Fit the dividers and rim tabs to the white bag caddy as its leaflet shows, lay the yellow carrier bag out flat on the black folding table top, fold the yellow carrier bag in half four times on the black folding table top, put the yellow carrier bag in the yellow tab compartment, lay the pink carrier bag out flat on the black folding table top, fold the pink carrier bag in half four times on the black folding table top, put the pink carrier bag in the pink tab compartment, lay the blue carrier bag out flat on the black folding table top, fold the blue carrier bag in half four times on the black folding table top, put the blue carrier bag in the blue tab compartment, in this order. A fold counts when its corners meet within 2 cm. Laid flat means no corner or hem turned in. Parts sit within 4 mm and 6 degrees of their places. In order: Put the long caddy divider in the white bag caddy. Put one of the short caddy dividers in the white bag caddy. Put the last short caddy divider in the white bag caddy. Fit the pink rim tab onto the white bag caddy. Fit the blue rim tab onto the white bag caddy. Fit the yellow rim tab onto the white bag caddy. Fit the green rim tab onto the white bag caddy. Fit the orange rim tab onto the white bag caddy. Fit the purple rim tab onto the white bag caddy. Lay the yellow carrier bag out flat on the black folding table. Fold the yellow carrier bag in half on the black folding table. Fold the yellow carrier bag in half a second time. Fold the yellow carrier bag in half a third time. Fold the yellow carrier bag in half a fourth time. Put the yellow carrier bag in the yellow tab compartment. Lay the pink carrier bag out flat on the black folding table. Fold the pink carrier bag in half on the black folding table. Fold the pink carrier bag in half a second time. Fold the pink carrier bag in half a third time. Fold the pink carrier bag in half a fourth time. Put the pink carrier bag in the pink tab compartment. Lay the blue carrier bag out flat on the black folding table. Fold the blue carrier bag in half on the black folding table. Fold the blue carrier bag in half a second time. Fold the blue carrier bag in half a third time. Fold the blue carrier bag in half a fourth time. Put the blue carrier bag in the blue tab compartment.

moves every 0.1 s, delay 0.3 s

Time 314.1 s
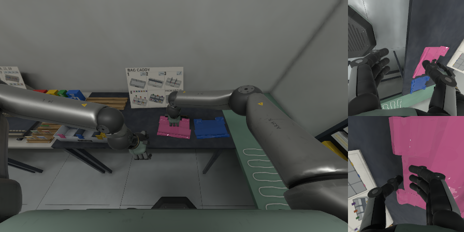C548 R498660383501590543498543410013t500484645i523515646m500515646r477515646e557562324 L463636320513593534498466594074t500547645i523455646m500455647r477455647e386541303 E500549

Rm500501500r500501501
R501501499
hold
Rm500502501r500502501
R501500499
Rr500503501
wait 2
R500501494
R499501485
R498500477500499500500m500503501r500504502
R497500471
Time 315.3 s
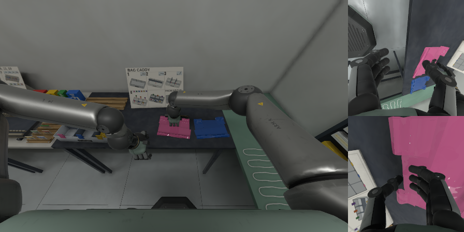C548 R498660383501590543498543410013t500484645i523515646m500514646r477514646e557562324 L463636320513593534498466594074t500547645i523455646m500455647r477455647e386541303 E500549

R497501469500498500500
R497501469
R497501469499498500500m500503501
R497501469
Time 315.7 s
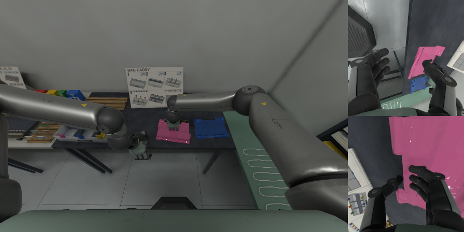C548 R497660373500590543499543410013t500484645i523515646m500515646r477514647e560562324 L463636320513593534498466594074t500547645i523455646m500455647r477455647e386541303 E500549

R498501468500499499500
R499501468500499499500r500505501
R499501468
R500501468
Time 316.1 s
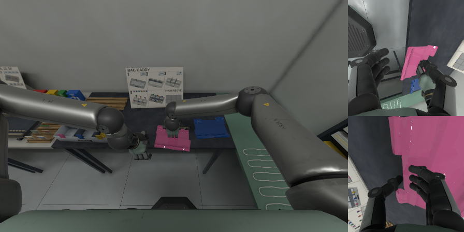C548 R495660362499591542501542409013t500484645i523515646m500515646r477514647e562563324 L463636320513593534498466594074t500547645i523455646m500455647r477455647e386541303 E500549

R500501471
R501501475
R501501482r500505502
R501501492
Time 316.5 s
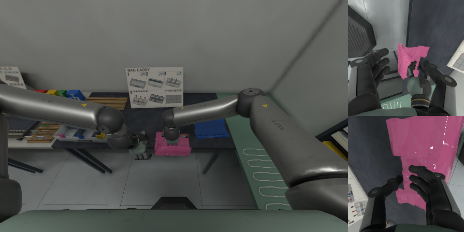C548 R495660347499590543502543410013t500484645i523515646m500515646r477515646e562564324 L463636321513593534498466594074t500547645i523455646m500455647r477455647e386542303 E500549

hold
hold
Rm500504502
hold
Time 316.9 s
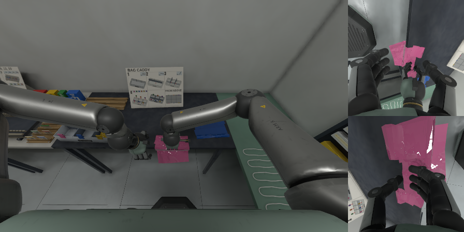C548 R495660342499590543502543410013t500484645i523515646m500515646r477515646e561565324 L463636321513593534498466594074t500547645i523455646m500455647r477455647e386542303 E500549

hold
Rr500506502
R501500500
R501500504
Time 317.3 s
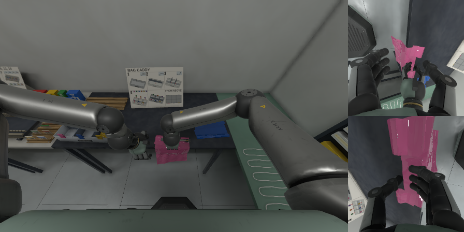C548 R495660342499591542502542409013t500484645i523515646m500514647r477515646e561565324 L463636321513593534498466594074t500547645i523455646m500455647r477455647e386542303 E500549

R501501510m500504501
R501501513
R501501513 L501500499
R501500513500500500500
